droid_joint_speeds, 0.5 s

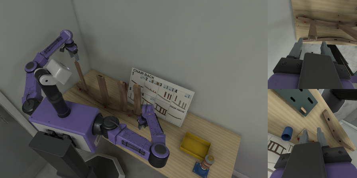R joints 82 112 78 137 63 89 -43, 274 -371 228, -7 18 -98, -64 75 18, 30. L joints 104 36 91 58 -38 -131 47, 624 296 458, 0 0 -100, -39 -92 0, 58. Torso joints 824. Base. Camera -341 -524 1381, 62 20 -76, 28 -96 -3

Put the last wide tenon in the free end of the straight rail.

[-0.25, -0.31, -0.51, -0.24, -0.58, -0.73, -0.26, 0.68, 0.00, 0.00, 0.00, 0.00, 0.00, 0.00, 0.00, 0.38, 0.000, 0.000, 0.000, 0.000]
